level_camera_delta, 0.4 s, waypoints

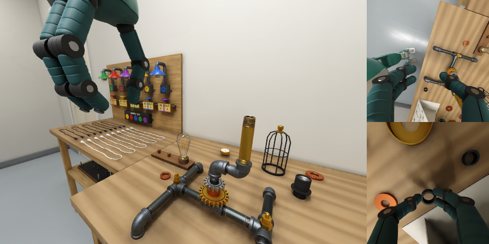R 519 267 101, 0 100 0, 37 0 -93, 22, tips 0 -20 145, 12 17 146, -12 20 146. L -87 12 179, 0 100 0, 37 -1 93, 46, tips 0 32 145, 12 -31 146, -12 -31 146. Base. Head 14 15. Camera 314, 0 25 97, 100 0 0

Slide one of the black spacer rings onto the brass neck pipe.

R448422526500545501485t500515494i500489496m500487496 L500500500500500500501t500501500i500500500m500500500 B500500500
